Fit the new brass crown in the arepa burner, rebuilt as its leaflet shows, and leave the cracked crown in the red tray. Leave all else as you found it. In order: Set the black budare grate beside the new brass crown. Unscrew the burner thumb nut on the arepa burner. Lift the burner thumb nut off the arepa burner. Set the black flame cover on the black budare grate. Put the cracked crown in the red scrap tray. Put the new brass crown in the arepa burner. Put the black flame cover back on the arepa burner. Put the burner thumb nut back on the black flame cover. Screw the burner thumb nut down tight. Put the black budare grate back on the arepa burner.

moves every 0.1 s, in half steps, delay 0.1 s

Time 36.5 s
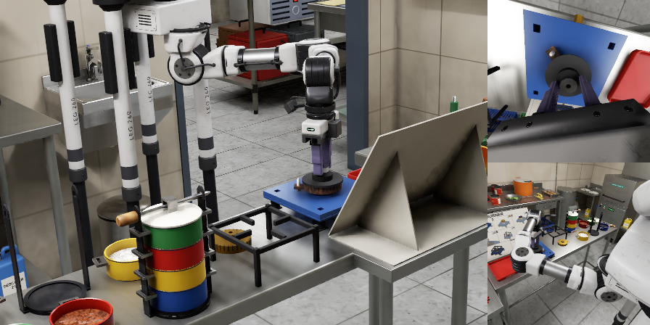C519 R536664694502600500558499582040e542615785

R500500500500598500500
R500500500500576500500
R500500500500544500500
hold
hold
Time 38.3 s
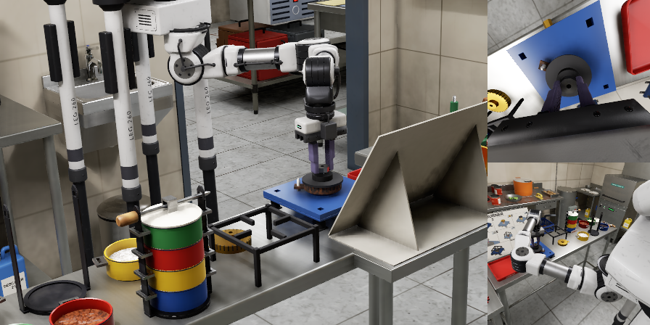C519 R536664694502600500586498551029e542615784

R500500500498384501500
R500500500497382499500
R500500500497382499500
R500500500497382499500
R500500500497382499500e502504504
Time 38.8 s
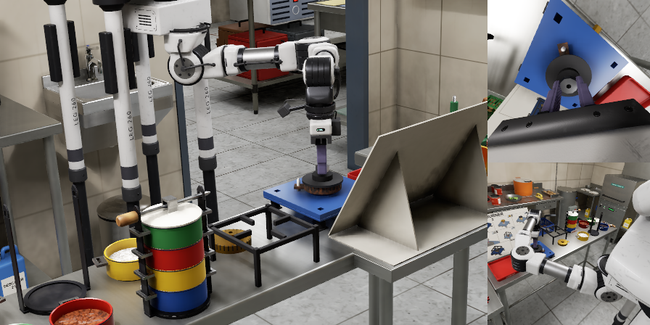C519 R536664694502600501501499600029e542614784

R500500500497382499500
R500500500497382499500
R501500502497382499500
R501500502497382497500
R501500502498382496500
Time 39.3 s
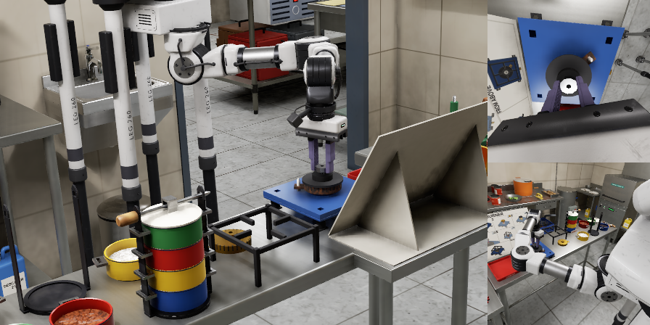C519 R536663694501600501414500551029e542614784

R500500500499382498500
R501500502499382498500e500496500
R501500502499382498500
R501500502499382498500
R500500500499382498500
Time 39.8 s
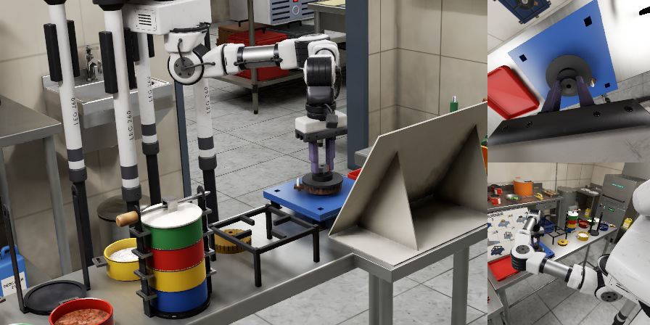C519 R536663694501600501413501451029e542612785

R500500500499382498500e500500500
R500500500499382498500
R500500500499382498500
R500500500499382498500
R500500500499380498500
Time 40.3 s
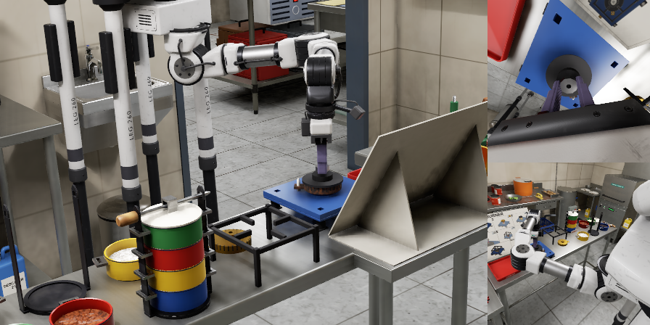C519 R536663694501600500498500400029e542611785

R500500500499384498500
R500500500499400498500
R500500500499424498511
R500500500499456498500
hold
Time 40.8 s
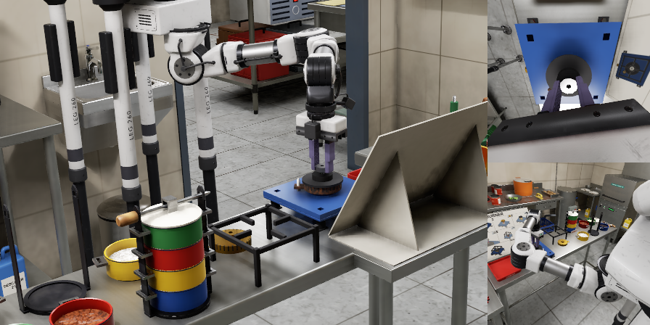C519 R536663694501600500578500437029e542609785

hold
R500500500501500497500
hold
R500500500500504500500
R500500500500528500500
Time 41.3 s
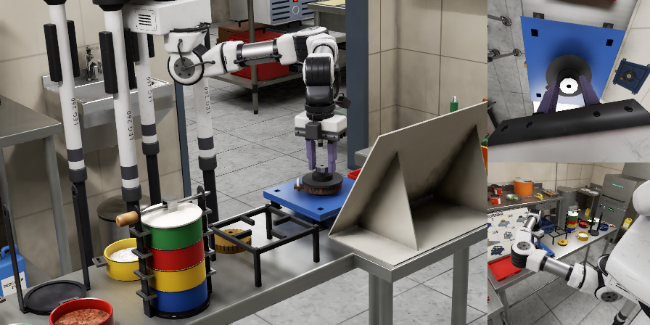C519 R536663694502600501582499443040e542608785

R500500500500556500500
R500500500500586500500
R500502500500606500500e503514501
R500500500502616499500
R500500500502618499500
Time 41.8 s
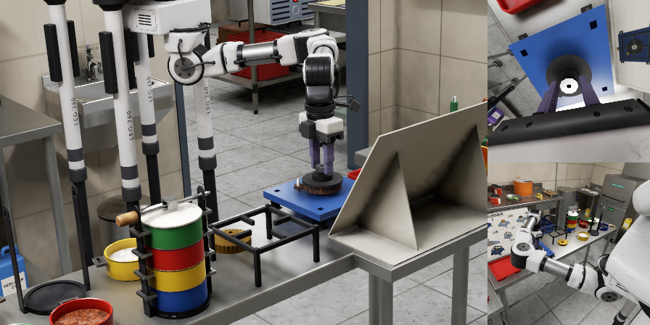C519 R536663694502600500540500408040e542610785

R500500500503618501500
R500500500501618502500
R500500500500618500500
R500500500500618500500
R500500500502618499500
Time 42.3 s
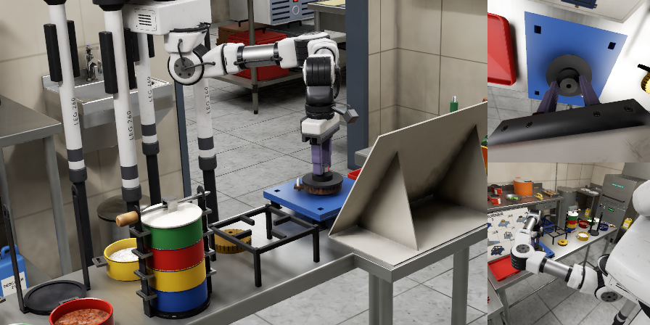C519 R536663694502600500441501419040e542611785

R502500499502616499500
R500500500500618500500
R500500500501618502500
R500500500503618501500
R500500500502618499500
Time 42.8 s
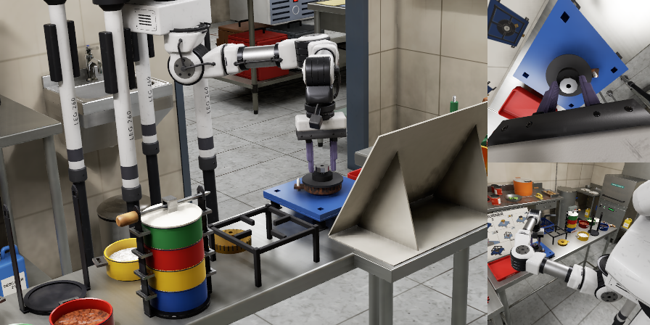C519 R536663694502600500401502510040e542612785

R500500500502618499500
R500500500500618500500
R500500500501618502500
R500502500503618501500
R500500500502618499500
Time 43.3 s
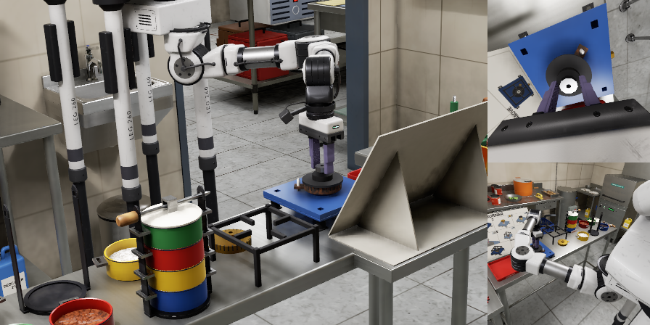C519 R536663694502600500459501591040e542613785

R500500500502618499500
R500500500500618500500
R500500500500618500500
R500500500502618499500e500510496
R500500500502614499500
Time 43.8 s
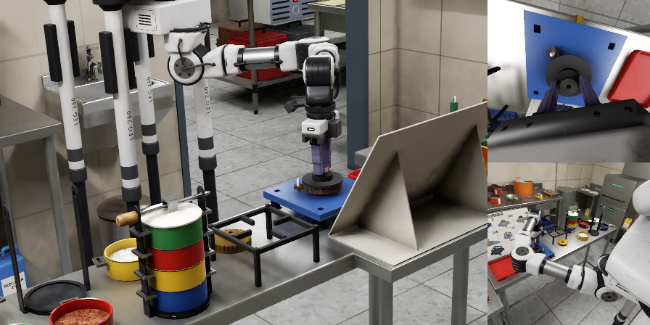C519 R536664694502600500558499581040e542614785

R499500498503598501500
R500500500502576499500
R500500500500544500500
hold
R501500502500502500500
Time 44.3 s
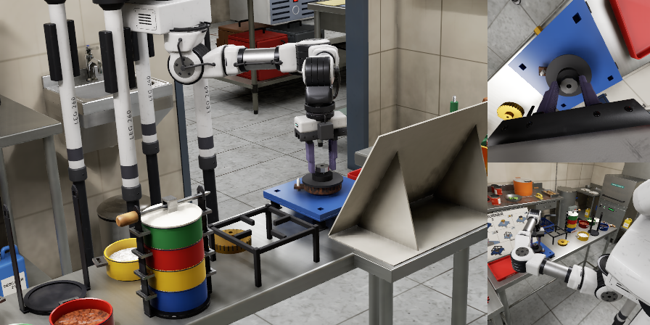C519 R536663694502600500598498519040e542615784

R500500500500500500460
R500500500
hold
hold
hold
hold
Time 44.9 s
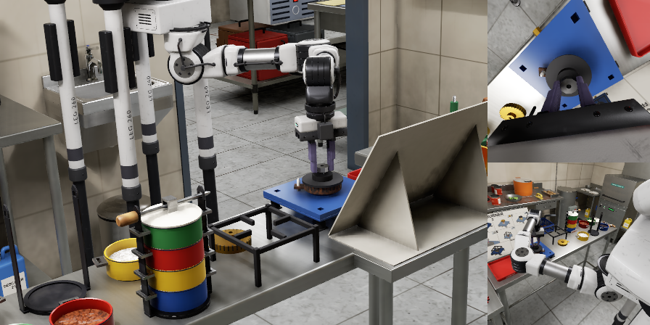C519 R536663694502600500598498518029e542615785

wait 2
R500496500
R500494500500496500500
R500494500500472500500
R500492500500444500500
R500492500500414500500
R500492500500394500500
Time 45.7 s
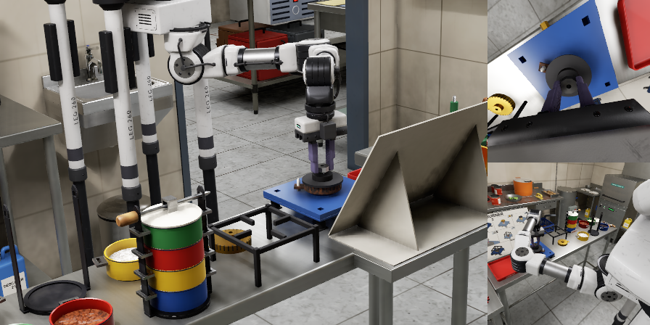C519 R536663694502600501590498543029e542615785

R500492500499384498500
R500492500497382499500e500498500
R500492500497382499500
R500492500497382499500
R500492500497382499500
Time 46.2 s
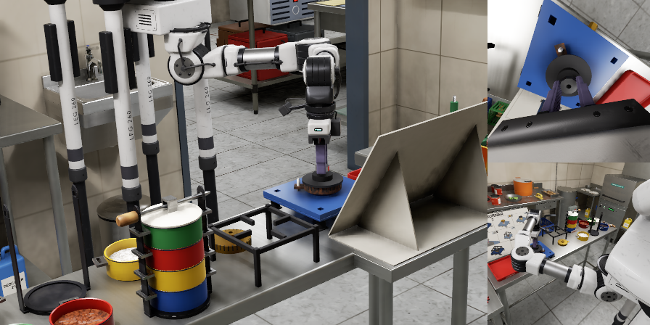C519 R536663694501600501510499599029e542614784

R500492500497382499500
R500492500497382499500
R500492500498382496500e500496504
R501492502498382496500
R501492502499382498500
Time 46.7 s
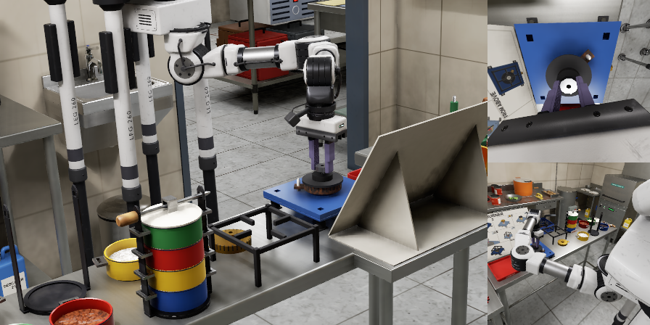C519 R536663694501600501419500559029e542613784

R501492502497382499500
R500492500498382496500
R500492500498382496500
R500492500499382498500e500494504
R501492502499382498500e500498500
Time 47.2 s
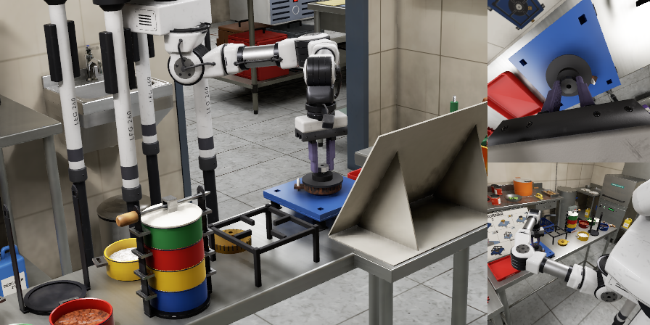C519 R536663694501600501408501460029e542612785

R501492502499382498500e499492498
R500492500499382498500e498488501
R500492500499382498500e498486501
R500492500499382498500e498486501
R500492500498382496500e499488503
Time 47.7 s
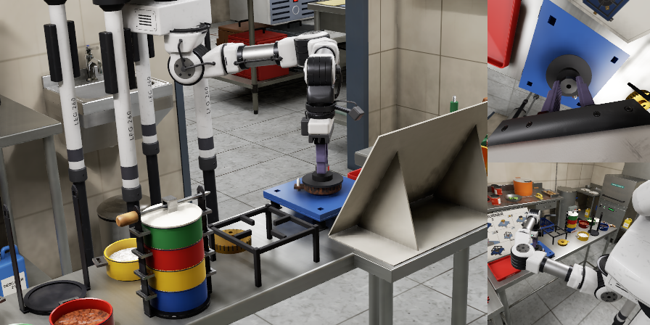C519 R536663694501600501488501401029e542611785

R500492500498382496500
R500492500499386498500
R499500503500402500500
R500504500500422500500
R500502500500454500500
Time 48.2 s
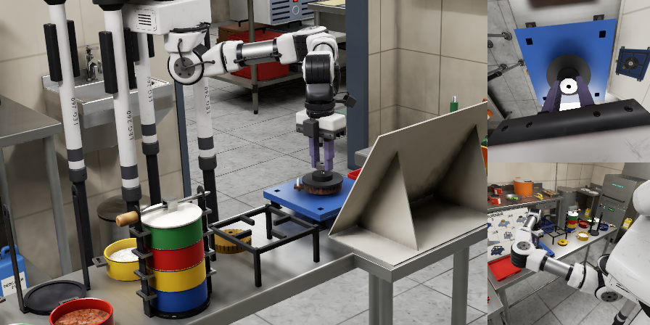C519 R536662694502600500574499433029e542608785

hold
hold
hold
R501492502500506500500
R504484505500510500500
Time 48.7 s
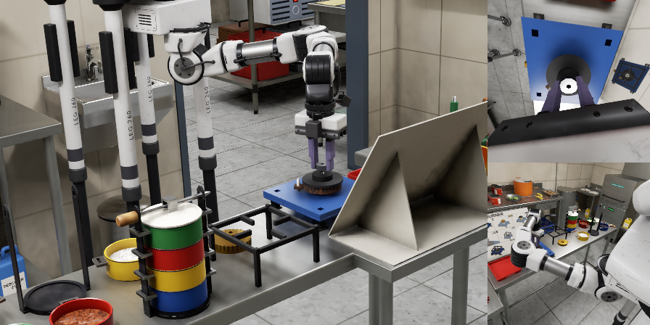C519 R536662694502600501582499443029e542607785

R515480513500518500500
R526486519500524500500
R534492526500532500500
R538496529500534500500
R539502528500536500500
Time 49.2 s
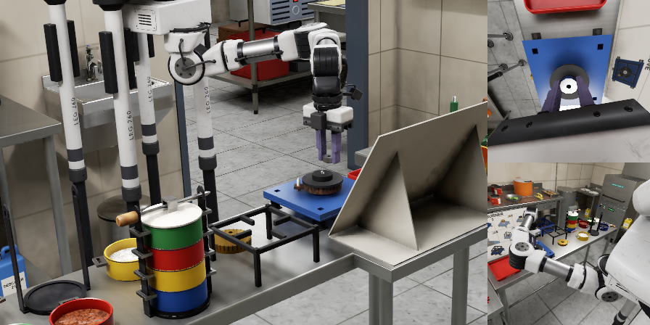C519 R542659699502600500569499427029e543606789

R539508526500536500500
R533518524500534500500
R527526521500532500500
R518534516500532500500
R513536509499530498500
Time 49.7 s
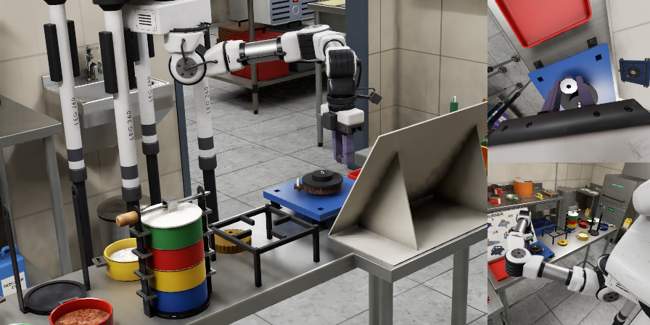C519 R550663705502600500544499410029e545609795

R507534506499526498500
R503530503500520500500
R501526502
R500526500500504500500
R500526500
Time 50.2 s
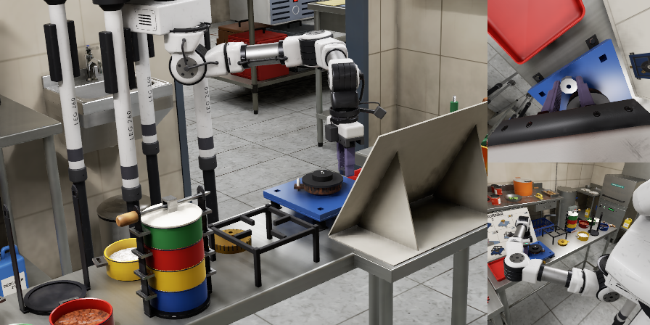C519 R551670706502600500528499404029e546613797

R500524500
R500516500
hold
hold
R500500500498500501513
R500498500
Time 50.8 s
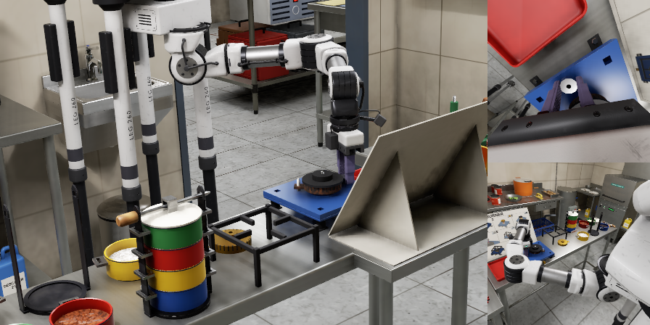C519 R551675706502600500527499404029e546615797

R500498500500500500500
hold
hold
hold
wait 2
R500482500
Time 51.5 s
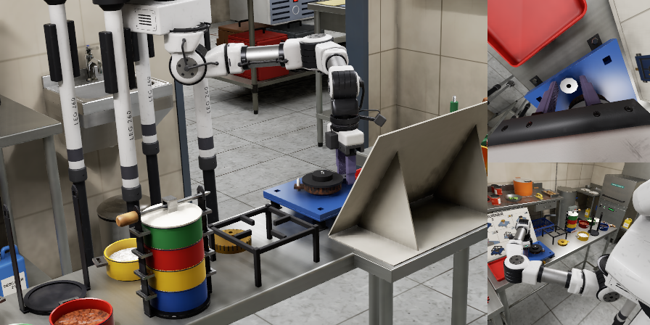C519 R551675706502600499527499404042e546615798

R500466500
R500456500499502498500
R500458500501506497506e497482495
R500462500503514492500e497480493
R499468498505522487512e496480495
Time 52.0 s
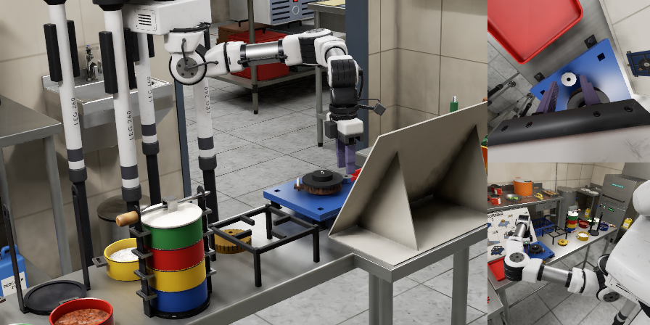C519 R551667706503600499525498403042e546612798

R497468497504528480500e495474494
R495466494502532479506e494468496
R489468490502534479500e494470496
R483474486501534478506e493472494
R476482482499532478500
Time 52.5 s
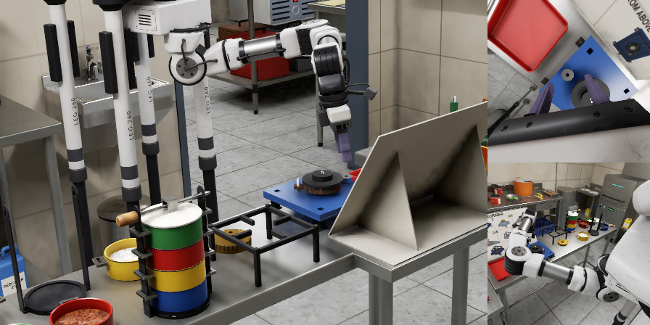C519 R550659705518598499501499400060e544605796

R473488479499532478500
R471494480497532479500
R470496478494534478500
R472498478494534478500
R471498476493532481503
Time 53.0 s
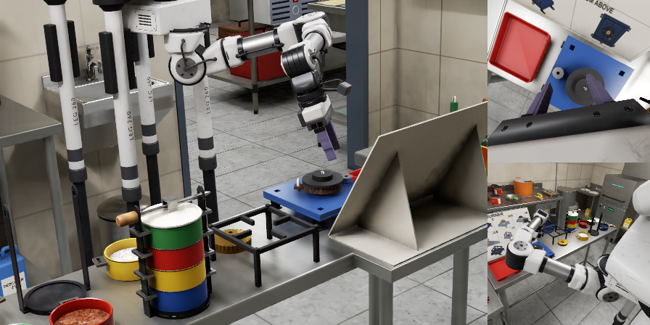C519 R544656700534594491475499403066e543600795

R473500479492528484500
R477500484493524485500
R485502487495518489500
R491504491497512493500
R496504495
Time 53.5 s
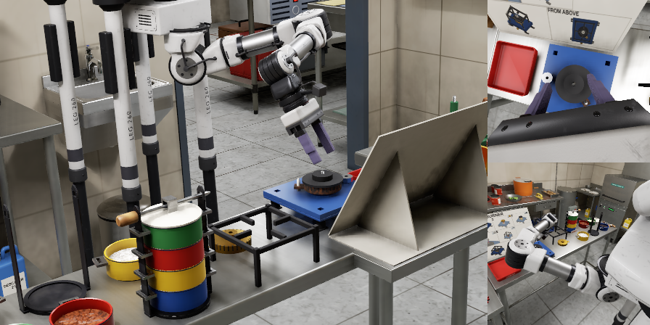C519 R537655695544586475450500413069e542598795

R498502501499502498500
hold
R500500500
hold
hold
hold
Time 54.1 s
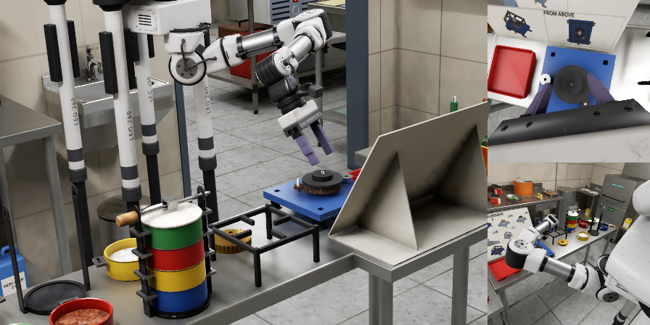C519 R537656694545585473447500415069e543599795

R501516497
R500532496
R500538496
R501534497498500501500
R500530500
R500524500
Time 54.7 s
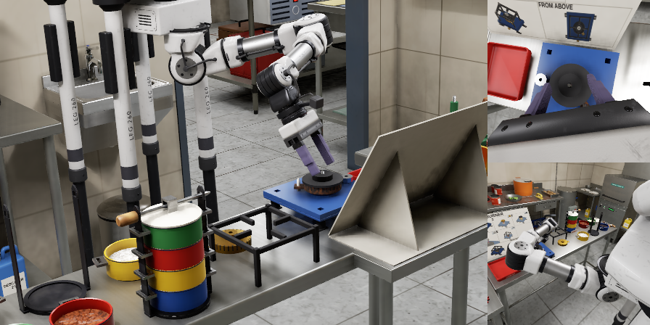C519 R537663693545585473447500415069e543602794

R500514500
hold
hold
R500500500500500500460
R500500500500500500460
R500500500500500500460
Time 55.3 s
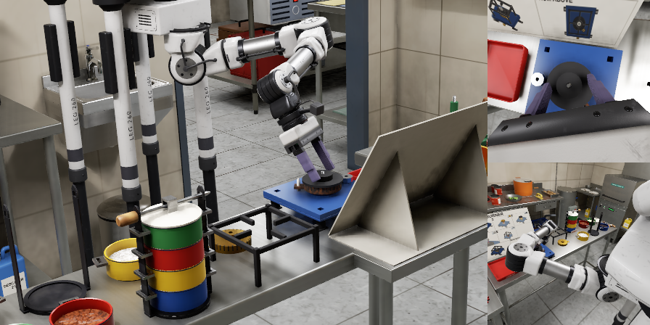C519 R537666693544585472448500415069e543604794

R500500500500500500460
R500500500500500500460
R500500500500500500490
R500500500500500500490
R500500500500500500490
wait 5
R500482500
R499466498
